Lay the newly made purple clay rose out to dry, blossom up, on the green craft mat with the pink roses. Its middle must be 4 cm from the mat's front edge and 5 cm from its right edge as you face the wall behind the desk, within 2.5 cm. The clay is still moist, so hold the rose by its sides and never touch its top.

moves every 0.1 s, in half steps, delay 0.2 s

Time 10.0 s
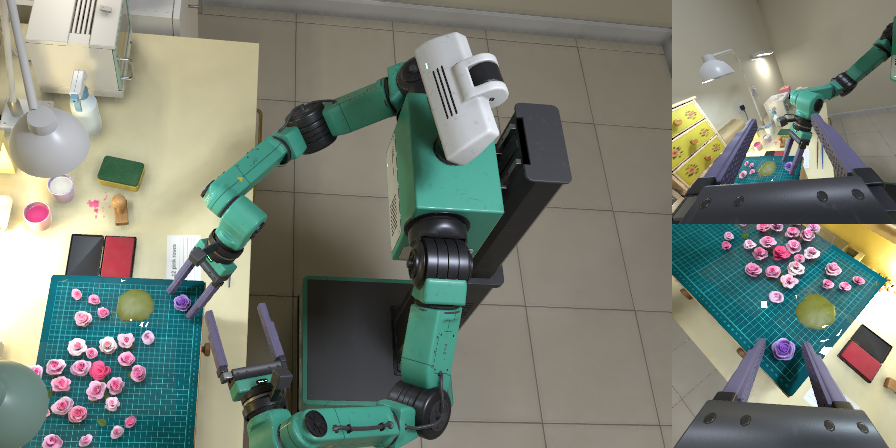C560 R474862399452577459435500576054e535828488 L502799373468507594593523530080e584824342

R510460510502500498508
R517446516
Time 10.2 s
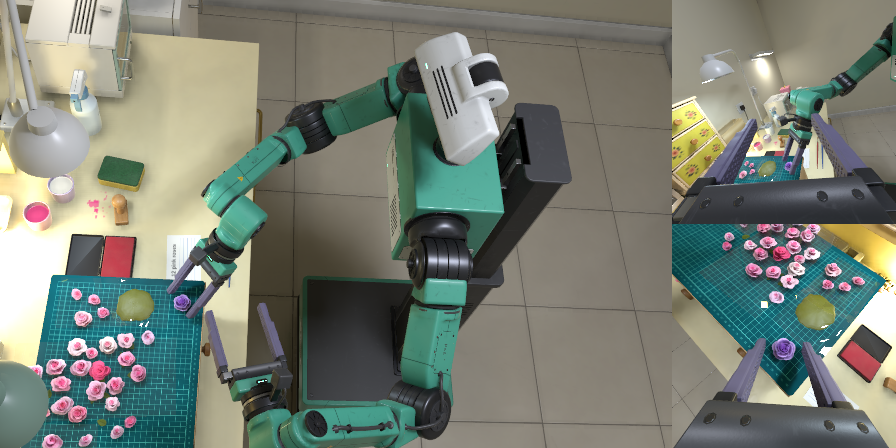C560 R475861399452578459435500576054e535828488 L502799373468507594593523530080e584824342

R524436521503500496517
R533426527503500496500
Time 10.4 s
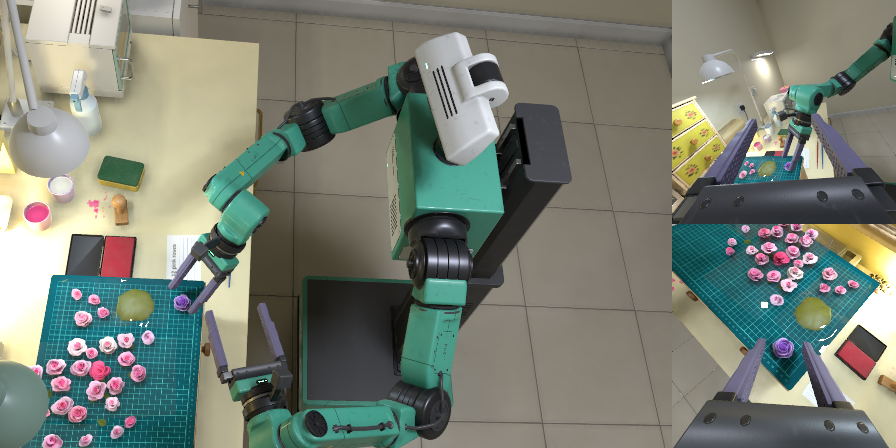C560 R476854401452578460435500576062e534826489 L502799373468507594593523530080e584824342

R537422532503500496509
R535434531503500496500
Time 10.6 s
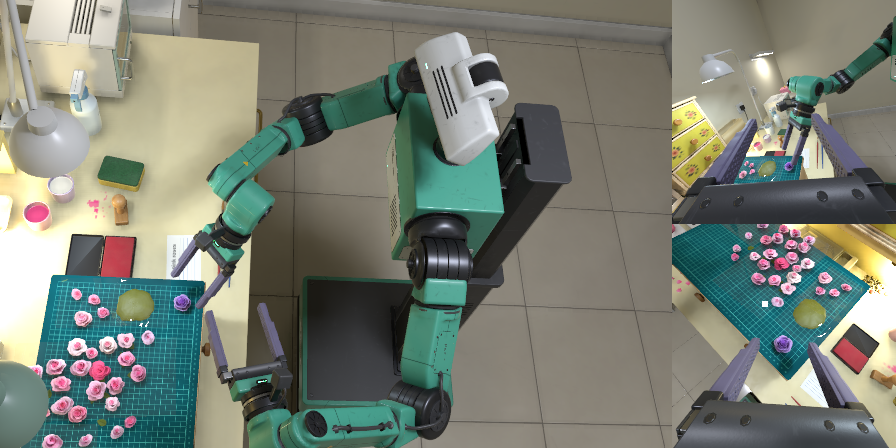C560 R479847403453579460435500576071e532823491 L502799373468507594593523530080e584824342

R528452524
R516476513
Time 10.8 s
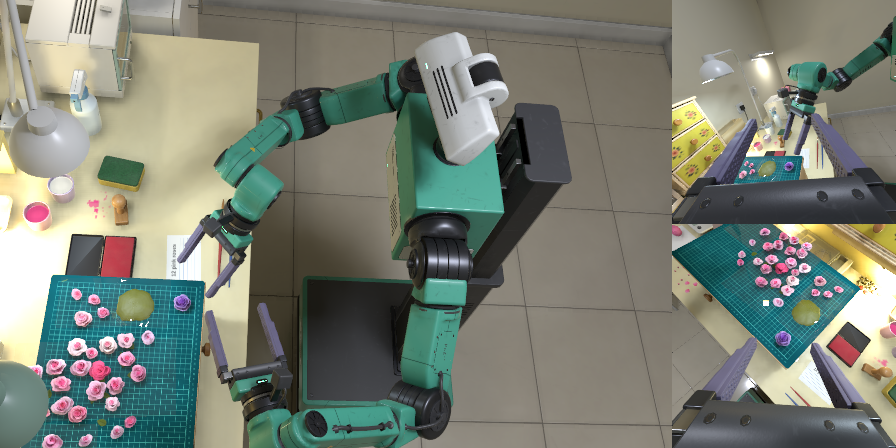C560 R483840406454580461435500576080e531821493 L502799373468507594593523530080e584824342

R507492505
hold
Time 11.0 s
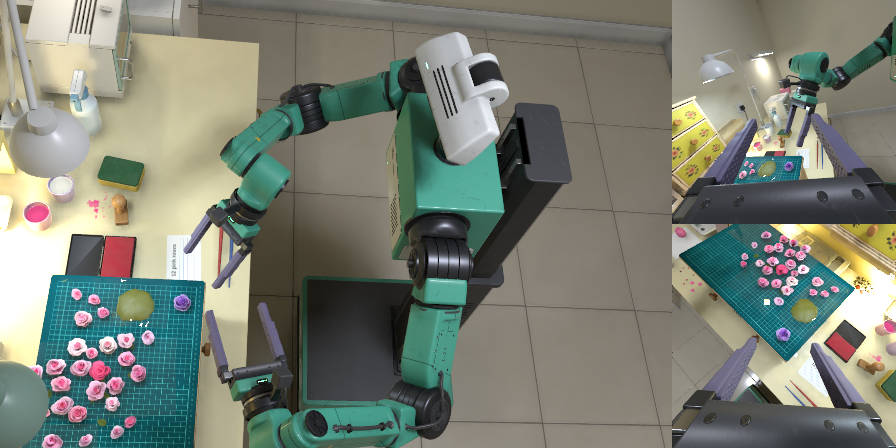C560 R485837408454580461435500576080e531821494 L502799373468507594593523530080e584824342

hold
hold
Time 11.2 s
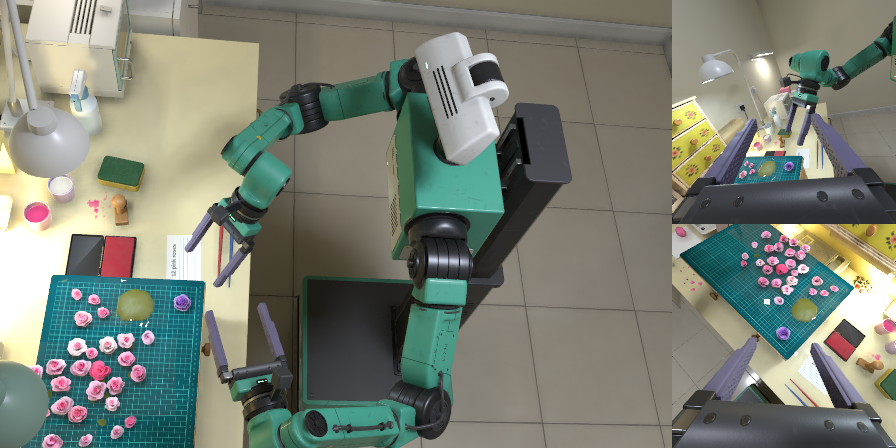C560 R485837408455580461435500576080e531820494 L502799373468507594593523530080e584824342

hold
hold
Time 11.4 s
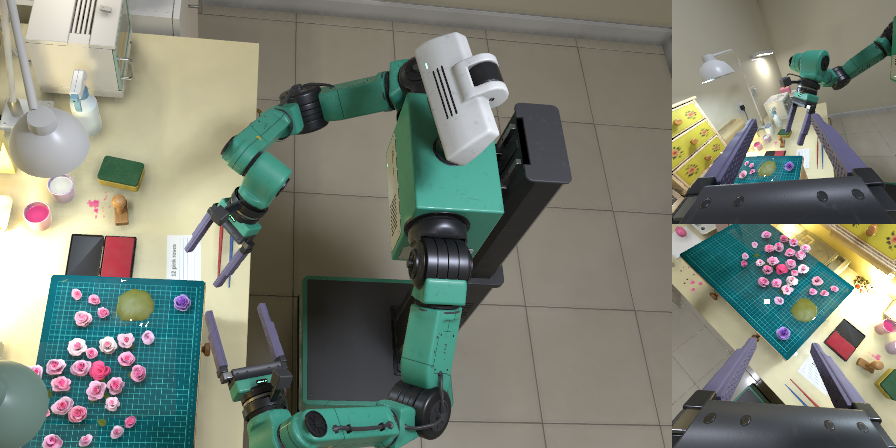C560 R485837408455580461435500576080e531820494 L502799373468507594593523530080e584824342

hold
hold
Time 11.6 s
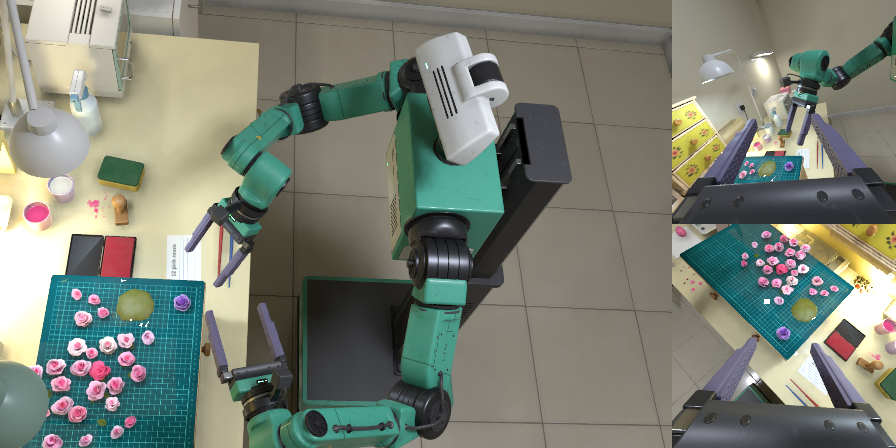C560 R485837408455580461435500576080e531820494 L502799373468507594593523530080e584824342

hold
hold
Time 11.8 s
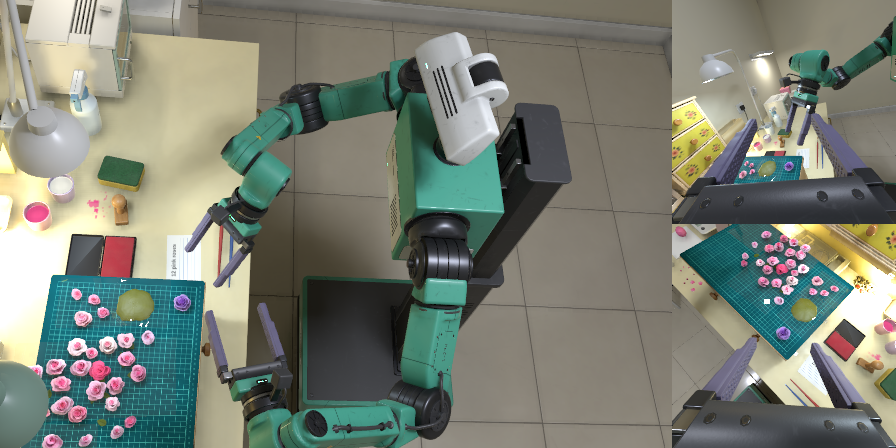C560 R485837408455580461435500576080e531820494 L502799373468507594593523530080e584824342

done
